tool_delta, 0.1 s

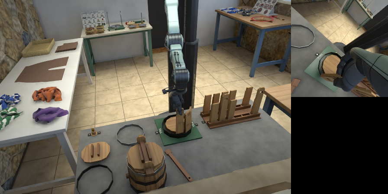R 132 735 926, 15 95 -26, -18 28 94, 4, tips 16 24 148, 26 47 129, 7 49 128, -13 48 80. Base. Camera 935, -4 56 83, 100 8 0

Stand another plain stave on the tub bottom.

R500502501501500502496t502532492i498491492m501493496r500500500
